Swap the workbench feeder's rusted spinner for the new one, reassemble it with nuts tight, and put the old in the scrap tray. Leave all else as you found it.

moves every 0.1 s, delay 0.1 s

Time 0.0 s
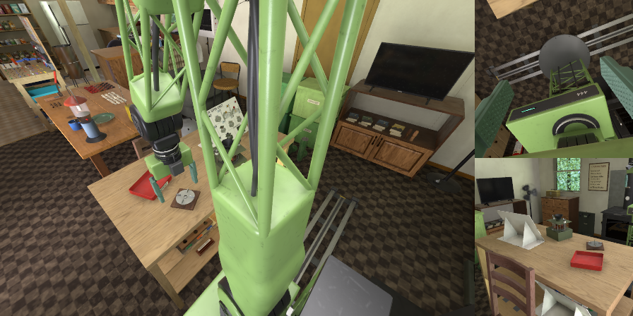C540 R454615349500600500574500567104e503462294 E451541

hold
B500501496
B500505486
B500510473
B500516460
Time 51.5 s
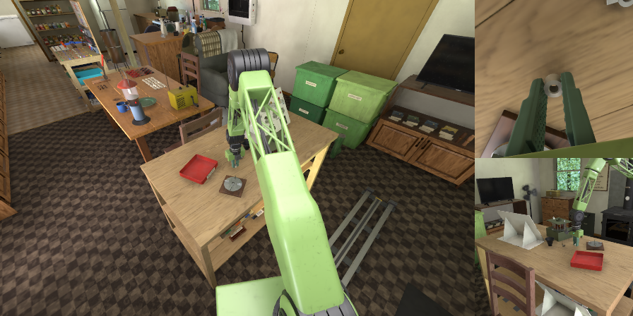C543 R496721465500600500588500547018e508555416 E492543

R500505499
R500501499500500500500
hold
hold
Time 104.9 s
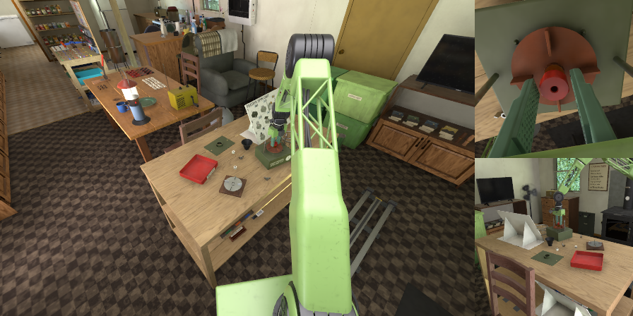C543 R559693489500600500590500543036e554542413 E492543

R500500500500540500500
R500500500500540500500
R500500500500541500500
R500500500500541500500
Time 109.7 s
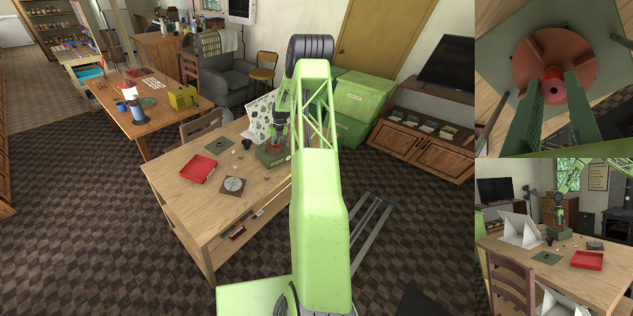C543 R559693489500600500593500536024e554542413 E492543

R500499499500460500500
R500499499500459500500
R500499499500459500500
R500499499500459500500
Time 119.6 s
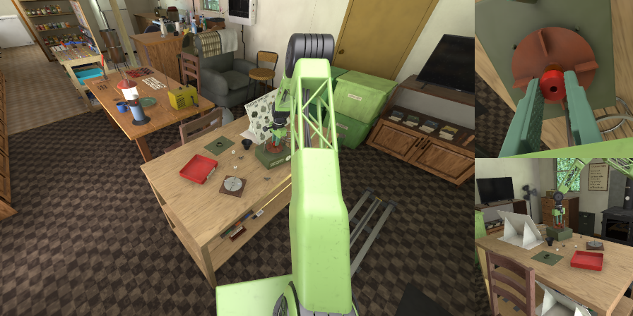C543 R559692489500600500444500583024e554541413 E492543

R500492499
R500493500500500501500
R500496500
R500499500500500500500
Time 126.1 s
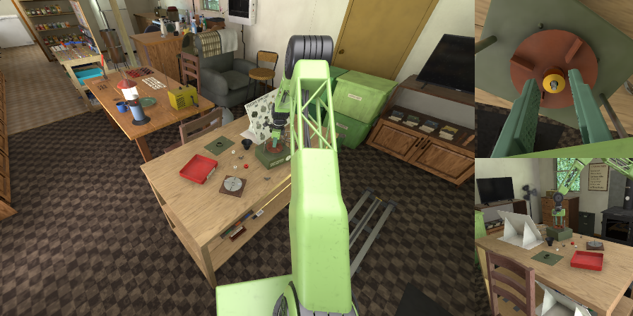C543 R559696489500600500529500596033e554545415 E492543

hold
hold
R500499500500500500483
R500500500
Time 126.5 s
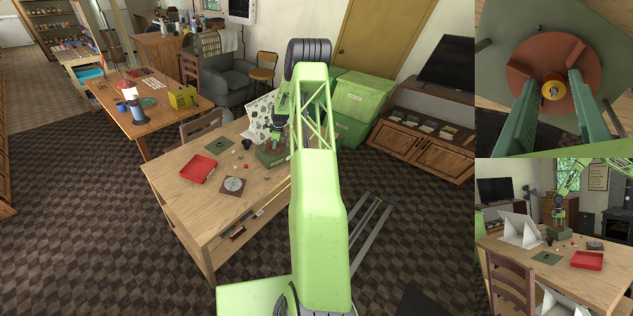C543 R559697489500600500529500596033e554545415 E492543

hold
hold
hold
hold
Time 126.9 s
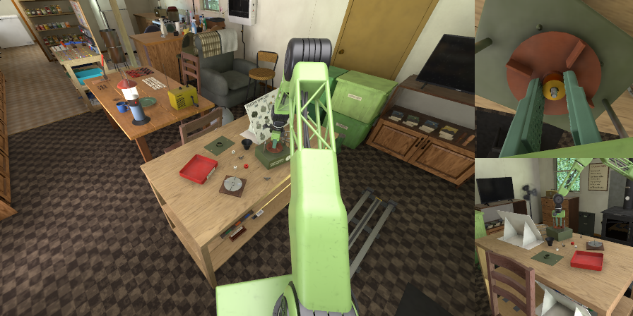C543 R559697489500600500529500596023e554545415 E492543

R500499500500500500490
R500492500
R500484500
R500480500
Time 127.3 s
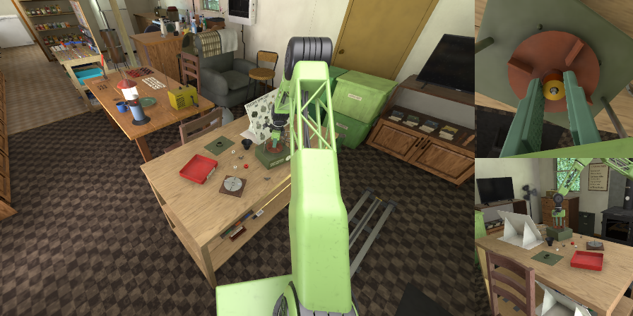C543 R559694489500600500529500596023e554543414 E492543

R500482500
R500489500
hold
hold
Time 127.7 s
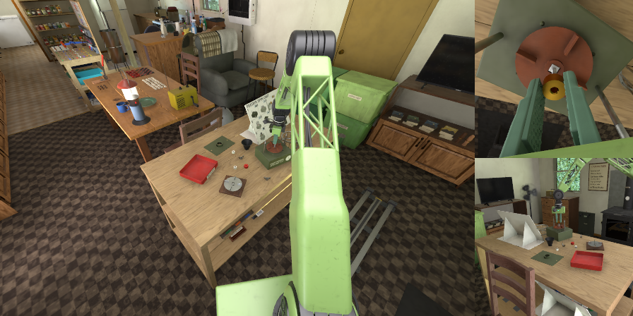C543 R559689489500600500529500596023e554540412 E492543

hold
hold
R498496494500499500500
R495494485500498500500
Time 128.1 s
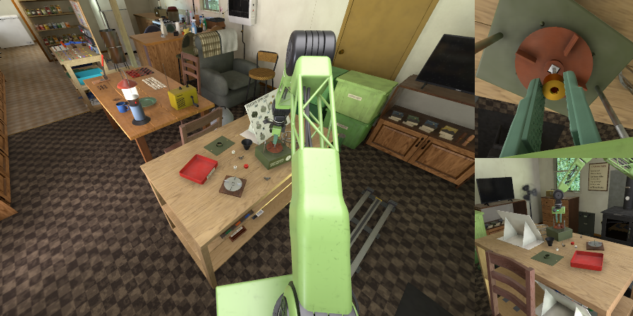C543 R559688488500600500529500596023e554539411 E492543

R489497471500496500500
R483504460500494500500
R477510456499493500500
R473513457499492500500
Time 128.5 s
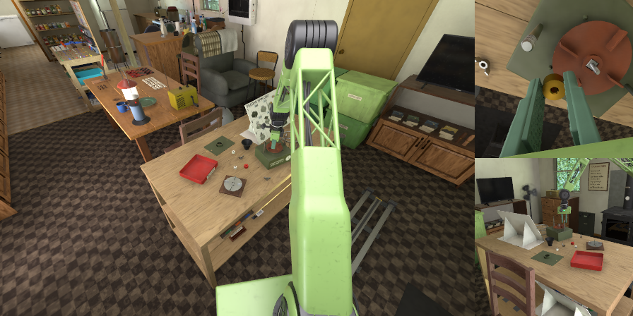C543 R552690472500600500521500598023e549531406 E492543

R468516461500492500500
R464518465500491500500
R464525473499493500500
R467535480499495500500
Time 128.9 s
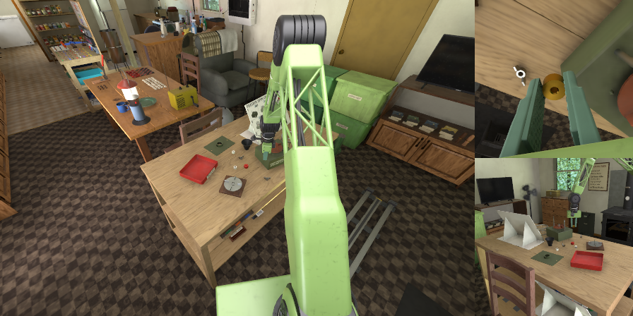C543 R537698457500600500509500600023e539531406 E492543

R472542485500496501500
R476543489500497501500
R484538493500498500500
R491531497
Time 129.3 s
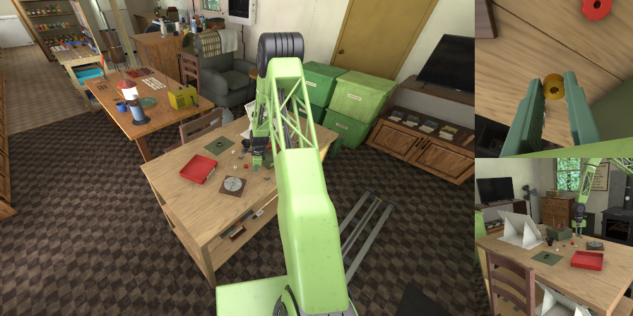C543 R526717452500600500504500600023e530544414 E492543

R497520499
R499513500500500500511
R500506499
hold
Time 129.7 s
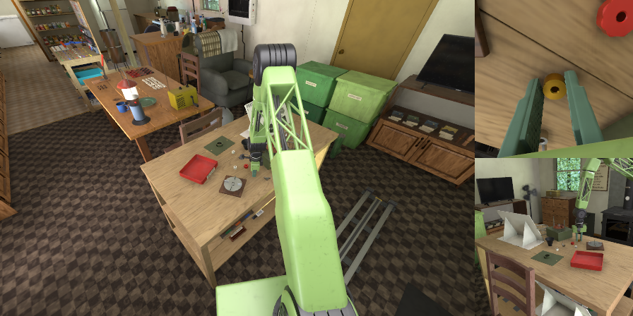C543 R525723451500600500504500600034e529549417 E492543

hold
hold
hold
R501492501
R503483501500500500486
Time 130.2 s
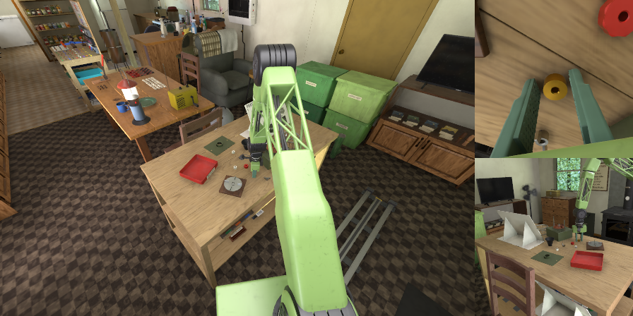C543 R526722452500600500504500600034e529548416 E492543

R508471502500503500500
R515463505500505500500
R523460506500507500500
R528461508500510500500
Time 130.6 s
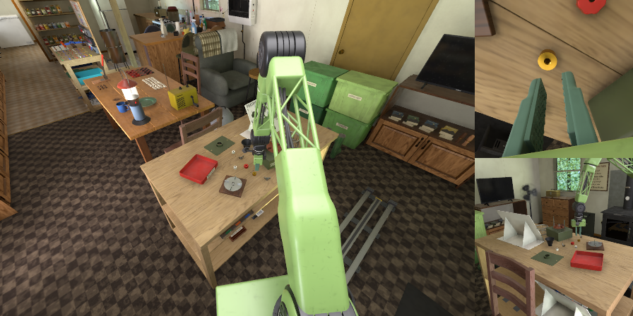C543 R532707454500600500511500599020e535537410 E492543

R531465513500514500500
R533469519500519500500
R535476525500524500500
R534482530500527500500
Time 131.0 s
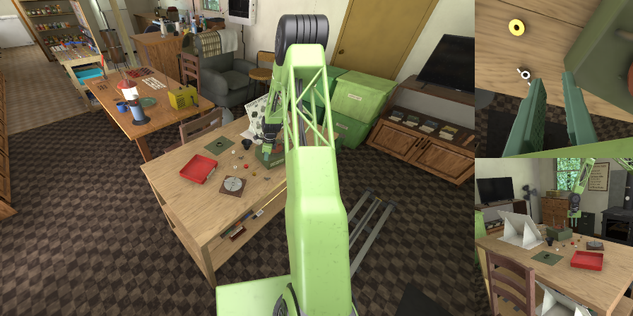C543 R546693462500600500538500592020e546529405 E492543

R528485537500529500500
R520487542500530500500
R511493546500527500500
R503498548500523500500
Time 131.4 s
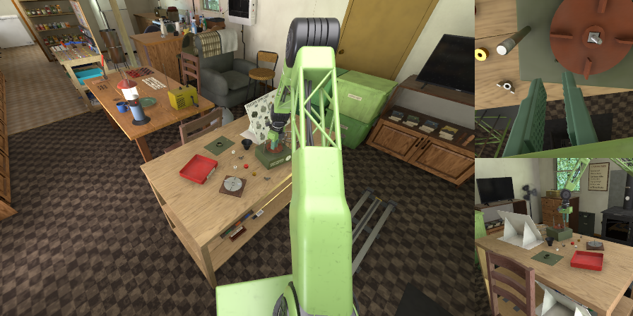C543 R556688480500600500574500567020e552534408 E492543

R498501547500520500500
R497504541501516500500
R497509526501509500500
R498512512501504500500
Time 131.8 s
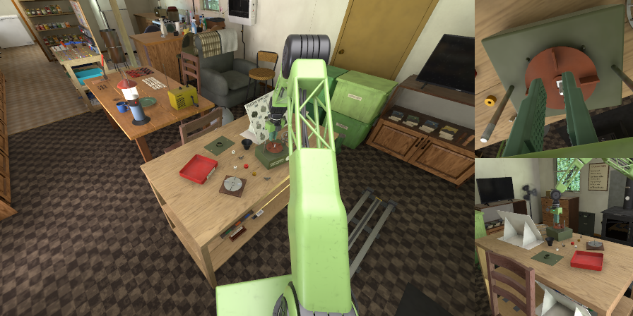C543 R555689496500600500588501548020e551544415 E492543

R499508503
hold
hold
hold
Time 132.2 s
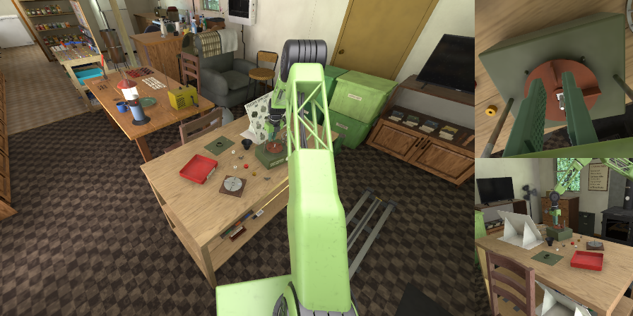C543 R555691497500600500588500547020e551546416 E492543

R500508501
R500515501
R500518501
R500515500
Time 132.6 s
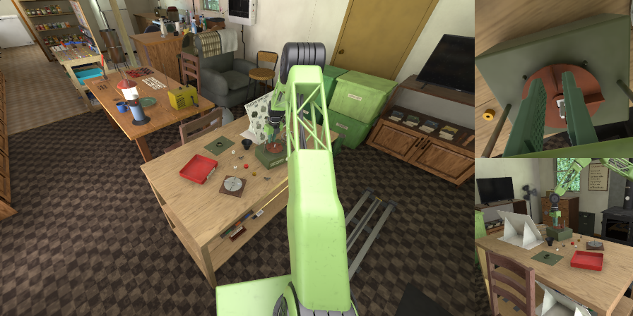C543 R555697498500600500588500547020e551549418 E492543

R500509499
hold
R500500500
R500500500500499500480
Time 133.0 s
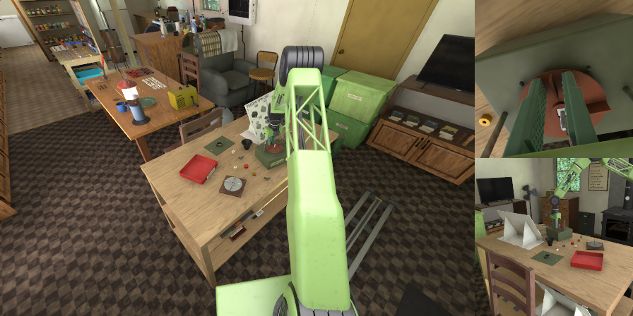C543 R555699497500600500588500547020e551551419 E492543

hold
hold
hold
hold
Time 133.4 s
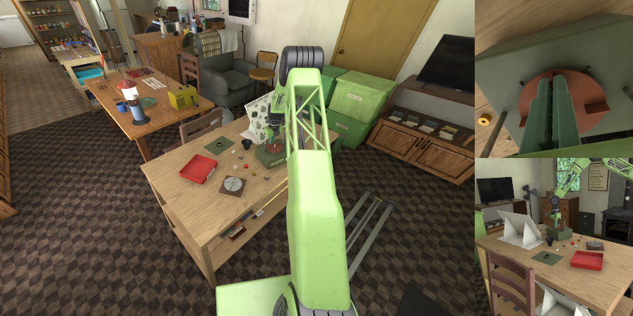C543 R555699497500600500588500548002e551551419 E492543

hold
R500499501
R500494500
R500488500
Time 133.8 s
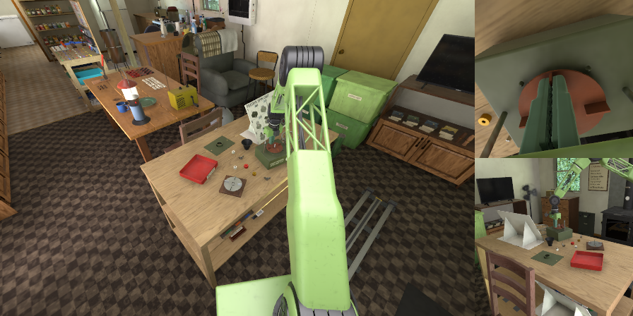C543 R555698497500600500588500548002e551550418 E492543

R500482500
R500481500
R500483500
R500486500
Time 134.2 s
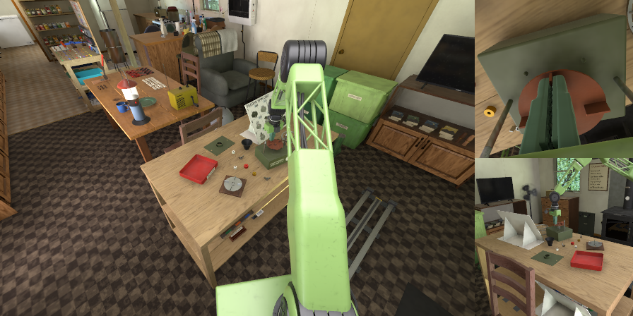C543 R555690497500600501588500548002e551545415 E492543

R500493500
R500498500
hold
hold
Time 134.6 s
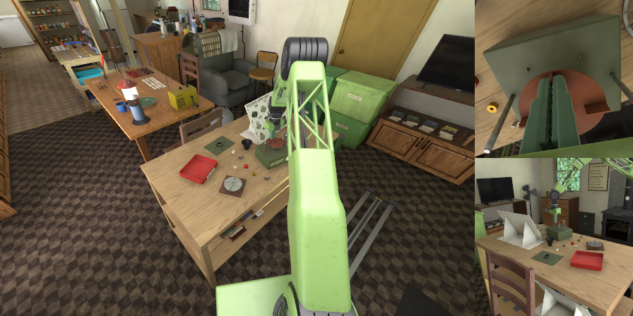C543 R555688497500600500588500548002e551544415 E492543

R499492499
R498482498
R494470492500501500500
R489465486499502500500
